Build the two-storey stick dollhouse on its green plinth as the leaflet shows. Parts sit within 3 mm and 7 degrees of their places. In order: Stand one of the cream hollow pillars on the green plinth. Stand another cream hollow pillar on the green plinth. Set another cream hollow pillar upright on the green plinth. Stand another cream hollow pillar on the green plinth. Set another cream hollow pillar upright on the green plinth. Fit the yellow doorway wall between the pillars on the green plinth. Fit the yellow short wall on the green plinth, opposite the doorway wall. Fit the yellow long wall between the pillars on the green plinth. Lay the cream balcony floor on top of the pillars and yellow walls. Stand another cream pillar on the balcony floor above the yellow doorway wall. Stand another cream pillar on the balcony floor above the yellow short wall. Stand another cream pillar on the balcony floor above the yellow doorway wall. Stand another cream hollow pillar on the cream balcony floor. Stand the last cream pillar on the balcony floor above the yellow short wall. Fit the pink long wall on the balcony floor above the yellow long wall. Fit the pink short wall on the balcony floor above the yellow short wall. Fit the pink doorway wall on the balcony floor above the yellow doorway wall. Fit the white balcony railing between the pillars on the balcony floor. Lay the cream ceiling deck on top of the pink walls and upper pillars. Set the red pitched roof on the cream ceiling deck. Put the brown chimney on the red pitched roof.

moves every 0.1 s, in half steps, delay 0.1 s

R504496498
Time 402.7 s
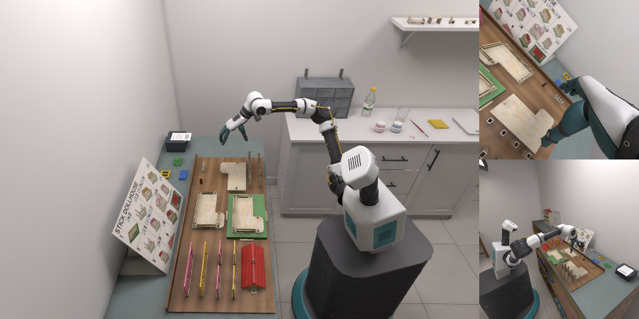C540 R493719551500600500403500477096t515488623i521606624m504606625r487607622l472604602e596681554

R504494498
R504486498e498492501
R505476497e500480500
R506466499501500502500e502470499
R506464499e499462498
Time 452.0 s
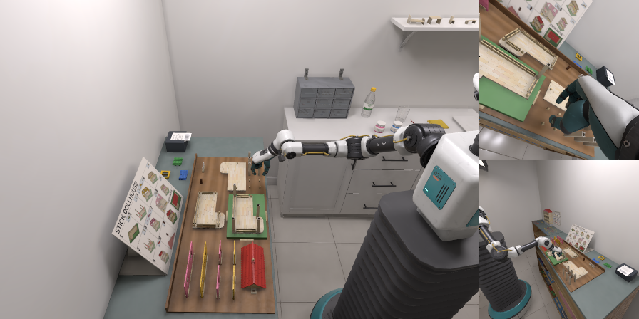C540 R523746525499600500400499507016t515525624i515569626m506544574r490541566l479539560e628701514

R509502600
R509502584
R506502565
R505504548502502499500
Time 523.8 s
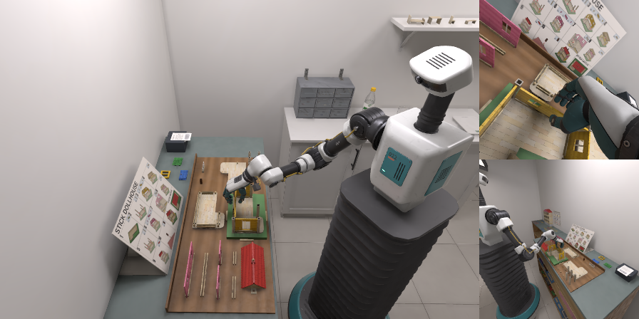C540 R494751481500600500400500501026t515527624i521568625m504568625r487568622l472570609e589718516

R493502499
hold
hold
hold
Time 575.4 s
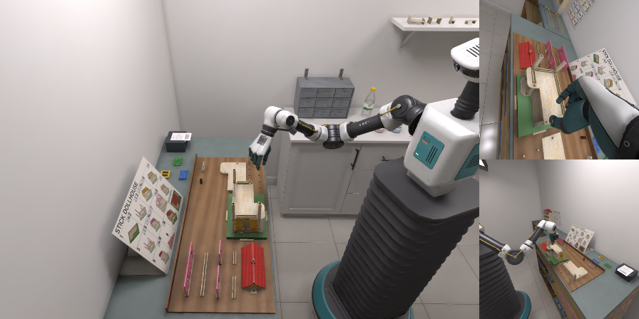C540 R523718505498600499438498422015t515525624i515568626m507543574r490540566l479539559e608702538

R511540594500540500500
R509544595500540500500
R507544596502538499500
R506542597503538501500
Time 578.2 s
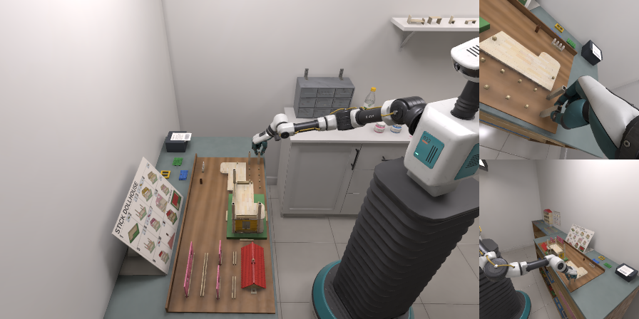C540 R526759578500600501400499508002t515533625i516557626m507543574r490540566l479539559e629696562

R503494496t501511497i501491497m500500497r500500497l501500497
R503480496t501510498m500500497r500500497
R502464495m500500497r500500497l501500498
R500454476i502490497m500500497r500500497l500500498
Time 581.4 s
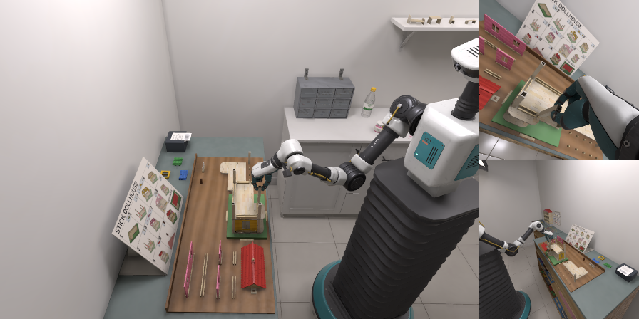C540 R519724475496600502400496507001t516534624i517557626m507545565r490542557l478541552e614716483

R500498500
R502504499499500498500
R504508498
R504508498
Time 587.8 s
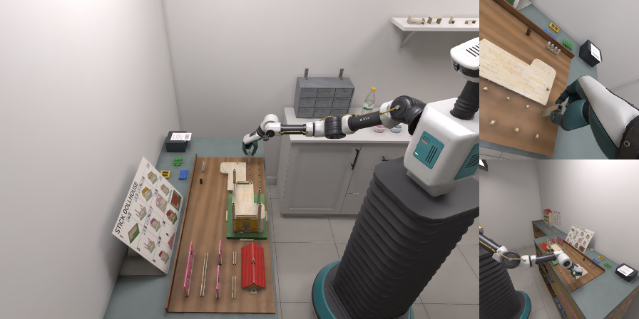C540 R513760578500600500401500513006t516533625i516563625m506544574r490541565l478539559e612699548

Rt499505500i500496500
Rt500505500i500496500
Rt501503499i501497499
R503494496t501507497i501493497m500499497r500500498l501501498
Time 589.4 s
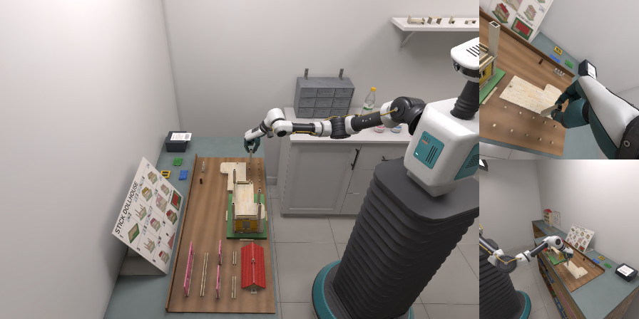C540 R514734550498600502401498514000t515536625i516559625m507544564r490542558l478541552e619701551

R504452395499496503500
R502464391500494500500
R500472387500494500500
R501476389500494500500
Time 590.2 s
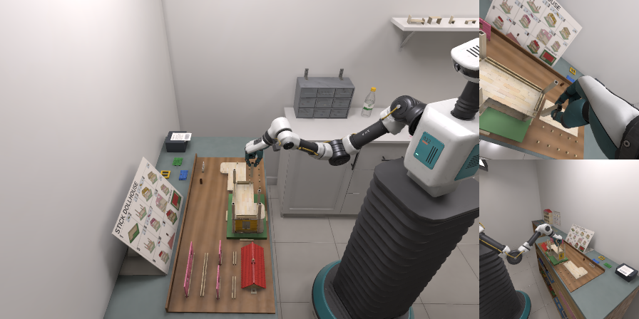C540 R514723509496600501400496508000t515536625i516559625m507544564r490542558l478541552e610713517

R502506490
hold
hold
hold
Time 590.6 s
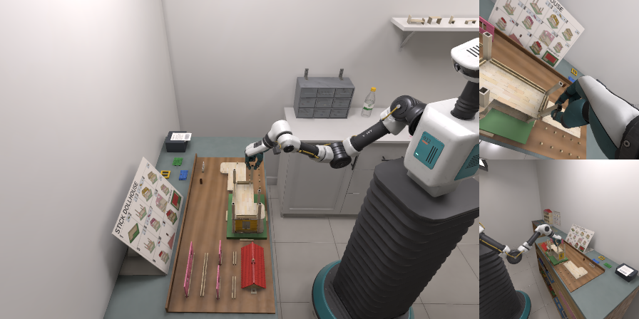C540 R514724508496600501400496508000t515536625i516559625m507544564r490542558l478541552e610714516

R502496499499500498500
R502498499498500496500
R501500502
R502504499
R502506499
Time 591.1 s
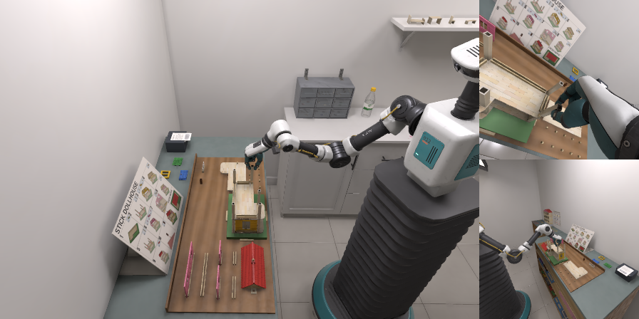C540 R514724508498600500400498507000t515536625i516559625m507544564r490542558l478541552e609713516

R504508498
R504508498
R504510498
R502508499
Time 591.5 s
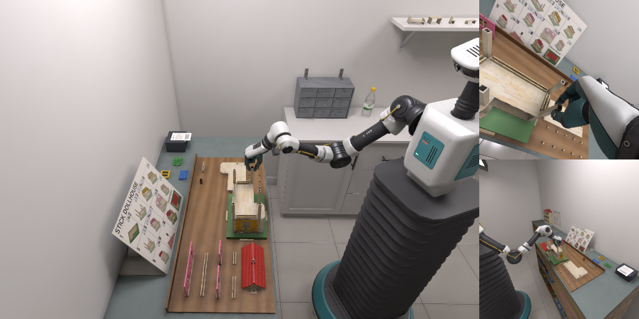C540 R514727508498600500400498508000t515536625i516559625m507544564r490542558l478541552e610714516

R502508499
R502508499
R504508498
R504506498
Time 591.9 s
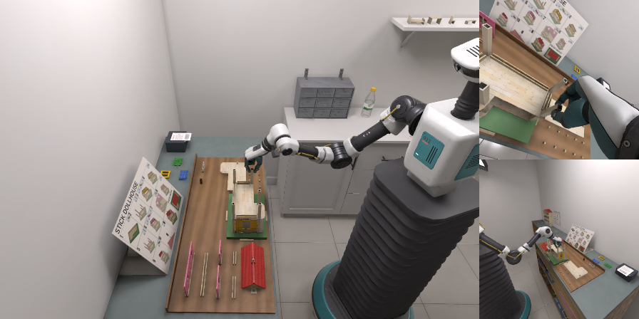C540 R513730508498600500400498508000t515536625i516559625m507544564r490542558l478541552e611715516

hold
Rt499508498r499501500
hold
hold
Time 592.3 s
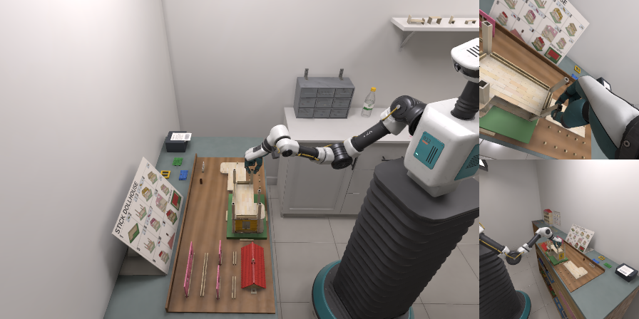C540 R514731508497600500400497508000t515536625i516559625m507544564r490542558l478541552e612715516

Rt501505499i501495499
Rt500501500i500499500
Rt501498500i500501500
Rt500496500i499503500
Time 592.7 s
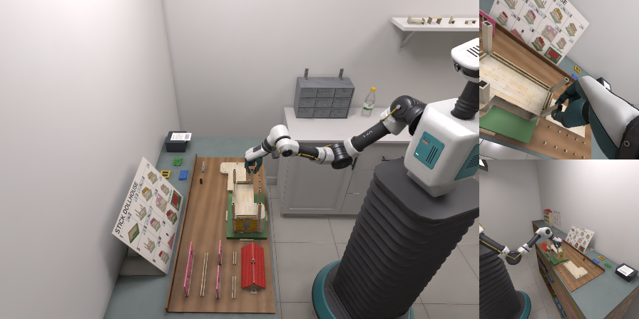C540 R514730508497600500400497508001t514536625i516560626m507544564r490542558l478541552e612715516

Rt500491499i499508499m500500502r500499501l500499501
Rt500489499i499510499r501498504l501498503
Rt501493500i500505500m500499507r500500504l501497503
Rr500500504l500499505
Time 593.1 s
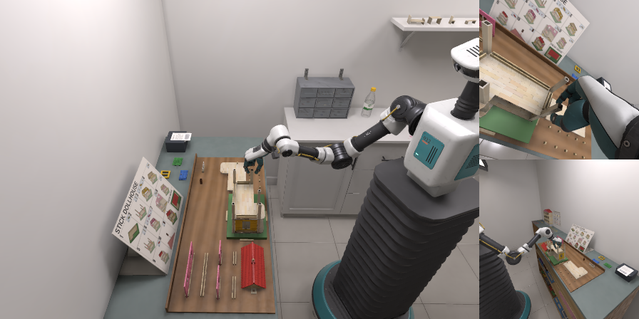C540 R514731508498600500400497508015t515526624i515569625m507544566r490541560l479539554e612715516

R502494499m500501504r500501503
R502492499m500500502r500500502
R502488499m499500502r500500502l501500502
R504480498
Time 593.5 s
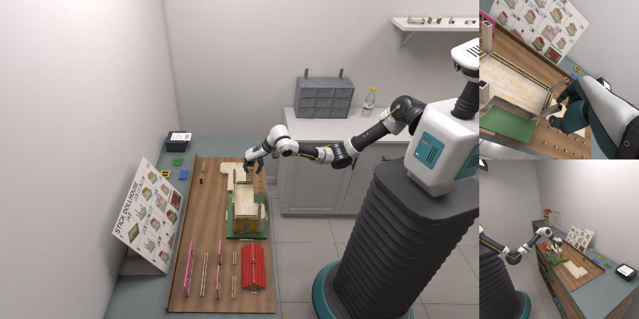C540 R513730508498600500400497508017t515525625i515569626m507544572r490542564l478539558e612715516

R504468498m500500502r500499501
R501452497r500499501
R501444497
R502448495501500502500
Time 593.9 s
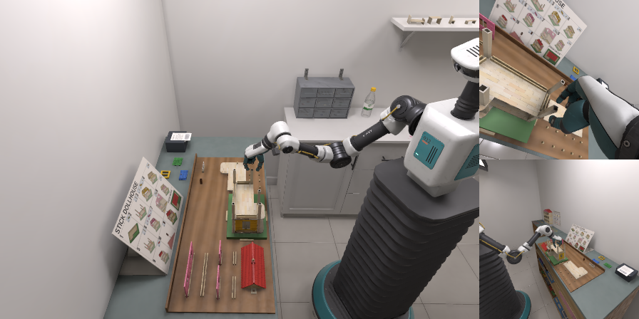C540 R513725508497600500400497508016t515525625i515569626m506543574r490541565l479539559e610713516

R501464493500502504500
R502480495
hold
R502496499
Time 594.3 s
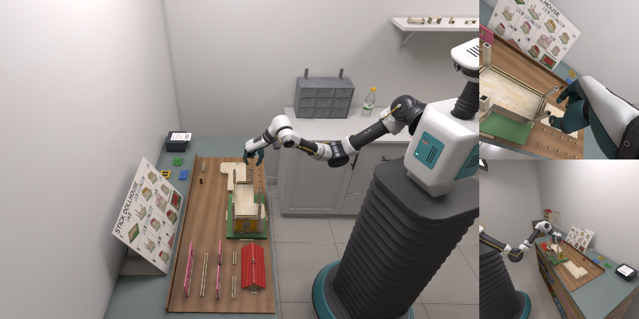C540 R513718507495600500400495508016t515525625i515569626m507543574r490540566l479539559e607712515

hold
B501501500
B505504500
B512509500
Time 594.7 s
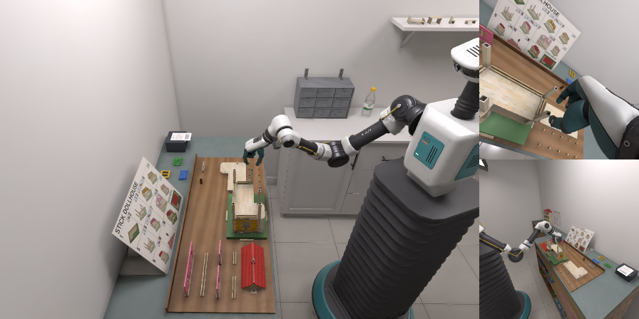C540 R513718507495600500400495508016t515525625i515569626m507543574r490540566l479539559e607712515

B519514500
B526519500
B532524499
B537528499
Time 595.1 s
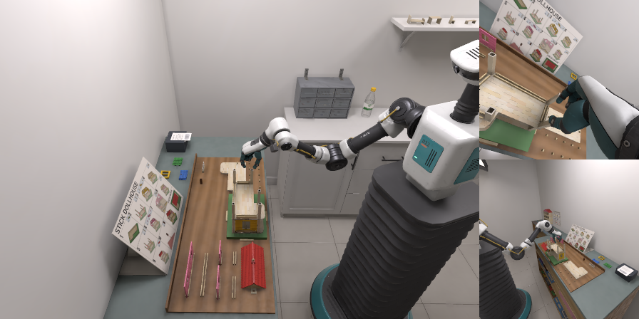C540 R507717498495600500400495508016t515525625i515569626m507543574r490540566l479539559e599712503

B541531500
B544533500
B547535500
B549536499
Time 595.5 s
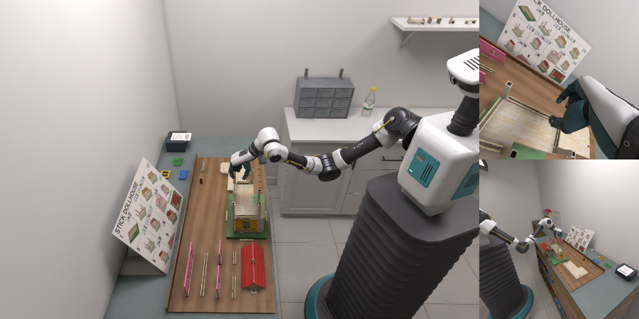C540 R494717480495600500400495509016t515525625i515569626m507543574r490540566l479539559e586712484

B548536499
B547535499
B545534500
B542531500
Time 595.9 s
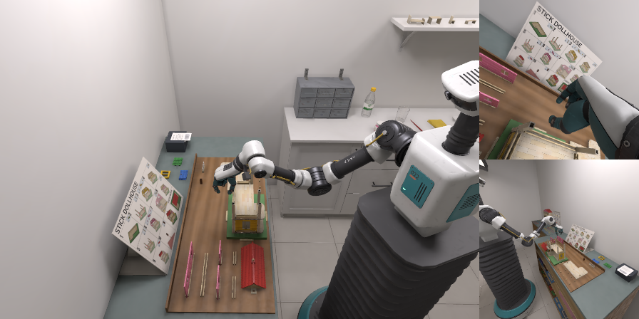C540 R481718461496600501400496509016t515525625i515569626m507543574r490540566l479539559e576712469

B537528500
B532524500
B526520500
B521515500
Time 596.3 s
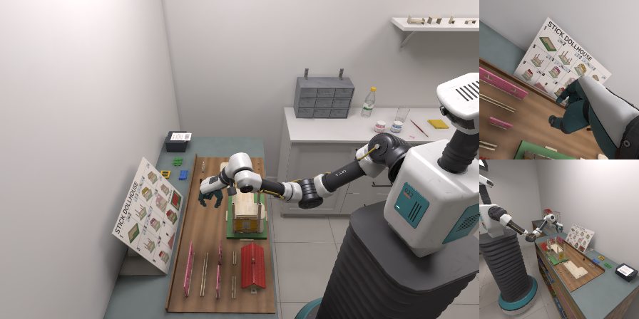C540 R470718445496600501400496509016t515525625i515569626m507543574r490540566l479539559e565712453

B514510499
hold
hold
hold
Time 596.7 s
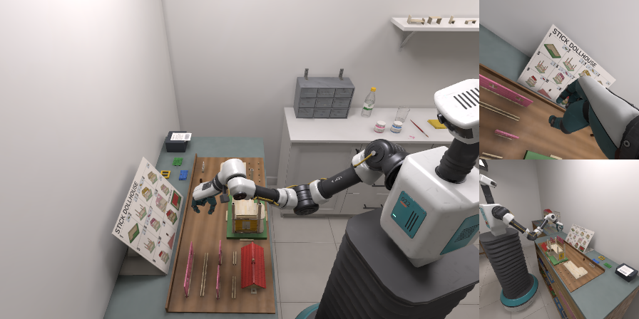C540 R465718438496600501401496509016t515525625i515569626m507543574r490540566l479539559e560712447

hold
hold
hold
hold
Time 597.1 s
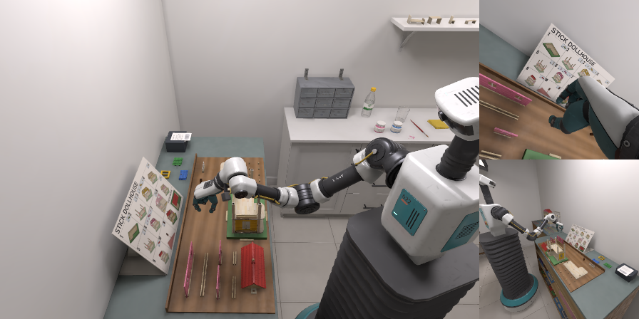C540 R466717440495600500401495509016t515525625i515569626m507543574r490540566l479539559e560712446

hold
hold
hold
hold
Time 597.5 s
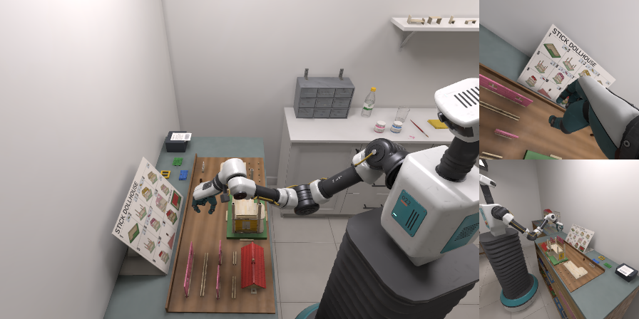C540 R466718439495600500401495509016t515525625i515569626m507543574r490540566l479539559e560712446

Ri500501500
Rt499494501i500508502m499501506r500499503
Rt499481501i500518501m498509529r500498518l501497509
Rt500470499i503529499m497537546r498519546l499506534
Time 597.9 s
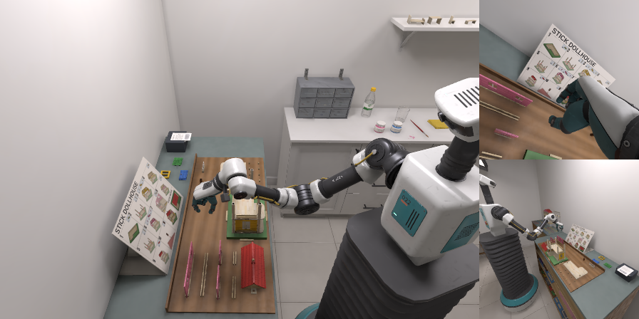C540 R466718439495600500401495509019t515523625i515572626m506543576r490540567l479539559e560712446

Rt501471497i504527497m497559540r496554551l495535547
Rt501481497i505516498m500544520r498558533l490562531
Ri503507498m501524502r500541508l494553508
Rm501511499r501521498l499526496
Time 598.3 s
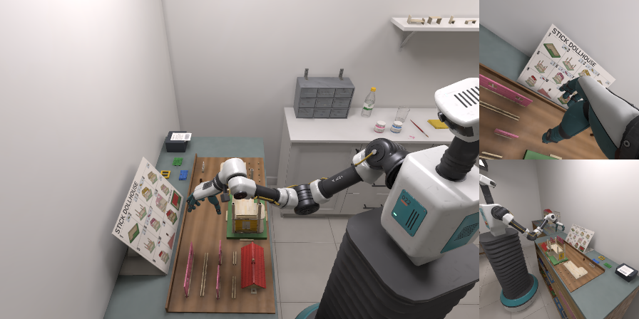C540 R466718439495600500401495509096t515489623i520604625m504597626r487592624l472585609e560712446

Rr500511498l501509496
Rl501505498
R502500495t500514501i501493500m500488500r500490500l500479504
R496508486500498500500t500517501i501490500r500488500l500481506
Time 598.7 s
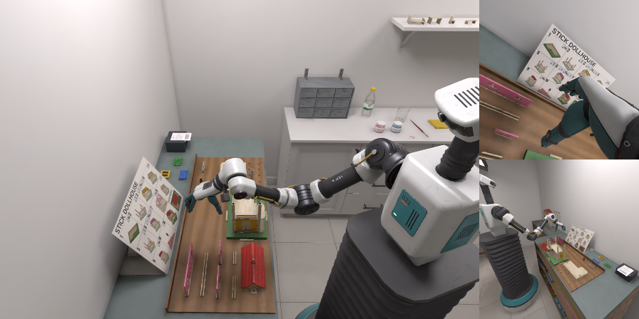C540 R466718439495600500401495509096t515488623i520602625m504606625r488606622l472601604e560712446

R489522472501496502500t500514500i500490499m500488500r500489500l500496502
R483534459501494502500t499512500i500491499m500488500r500489500l500496500
R480546448501494502500t499515500i500488500m500488500r500488500l501489500
R474554439499496503500t500514500i500487500m500488500r500488500
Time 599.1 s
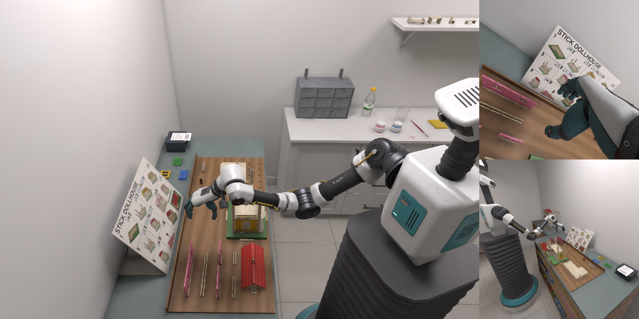C540 R463724433495600500400495506064t515509624i521588625m504587625r488589622l472583610e560713438

R471560434499496503500t500511500i500487500m500488500r500488500l500489500
R472558436t500509500i500488500m500488500r500488500l500496500
R474556439501498502500t500505500i500493500l500499500
R476552445501498502500t501507499i500496500m500498500r500493500l500499500
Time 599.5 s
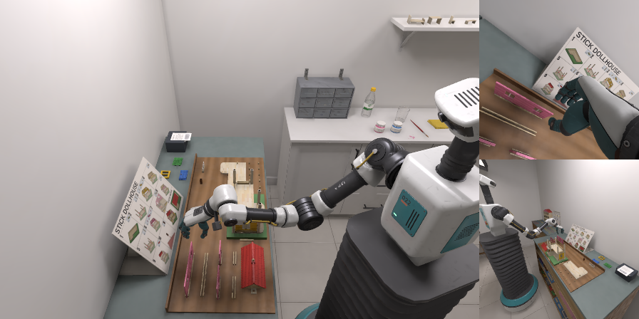C540 R456737420494600500400494504033t515523624i521571625m504572625r488573622l472571609e559712426

R480546452t501500500i500498500m500498500r500497500l500498500
R485538463499498503500t500502500i500498500r500497500
R490528474t501516496i500490498m500494499r500498500
R497522484t500503500i500498500m500499500l500499500
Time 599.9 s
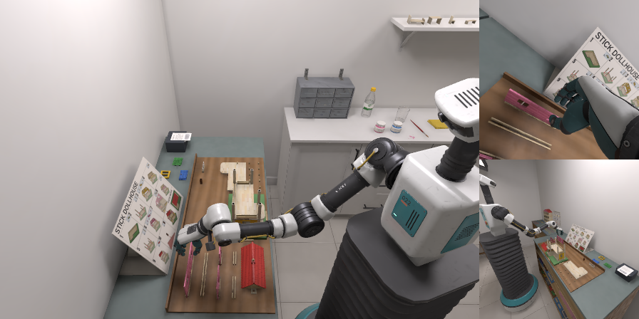C540 R451747411493600500400493502026t515527624i521567625m504569625r488568622l472570609e558710420

R501514493t501512497i500493499m500496499
Rt499492502i500504501m500500501
R502498499
hold
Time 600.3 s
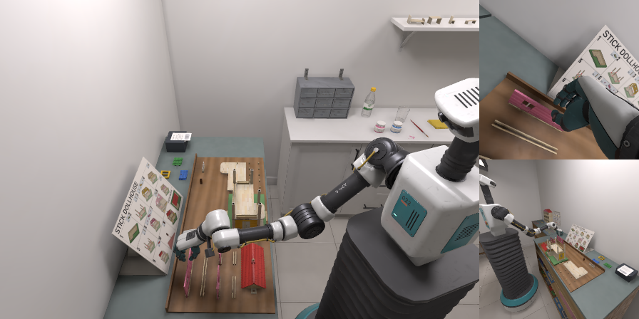C540 R451750410493600500400493502017t515533623i521564625m504566625r488567622l472569610e558710419

hold
hold
R502516499
R502536499
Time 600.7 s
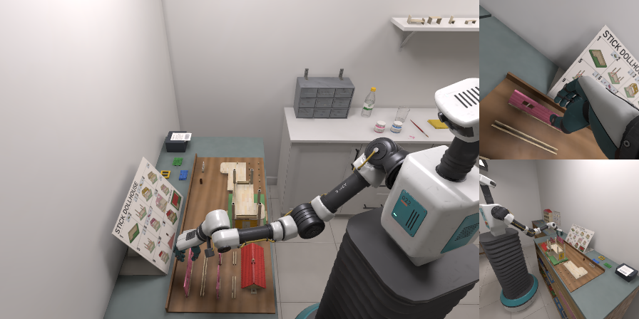C540 R451750409493600500400493502024t515527624i521566625m504566626r488567622l472569610e558710419

R504542498
R504530498
R504514498
hold
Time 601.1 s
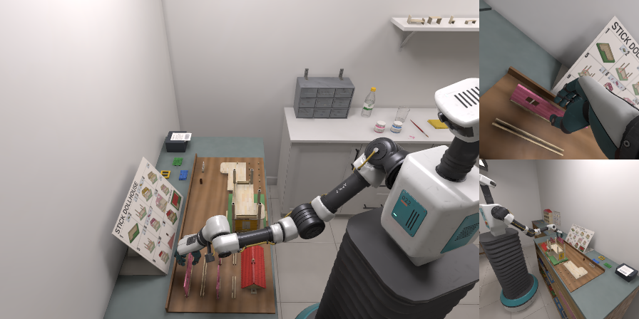C540 R451758409493600500400493502024t515527624i521566625m504566626r488567622l472569610e558710419

hold
Rt500503500i500498500m500498500
Rt501508498i501496499m500496498
Rt501509498i501496499m500496498
Rt501509498i501496499m500496498
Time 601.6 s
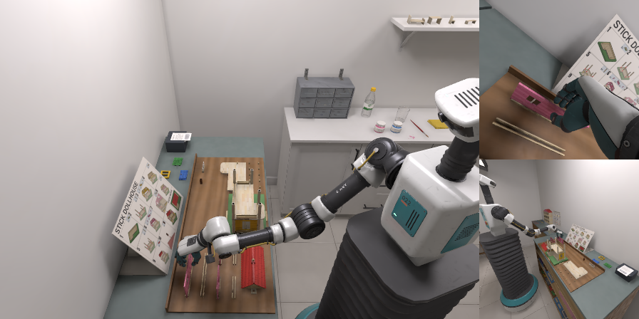C540 R451758409493600500400493502016t515532623i522564625m504563625r488567622l472569610e558710419

Rt501507499i500496499m500496499
Rt501506498i500496498m500496498
Rt501507498i500496498m500496498
Rt501506498i499496498m500496498
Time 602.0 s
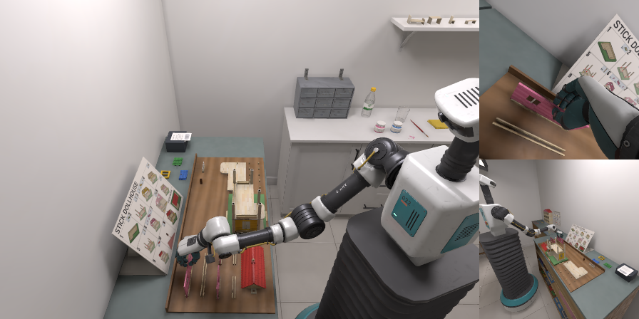C540 R451758409493600500400493502003t517541621i522559623m504559622r488567622l472569610e558710419

Rt500505499i499496499m500496498
Rt500506498
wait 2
R502482499i500497498
R503464501
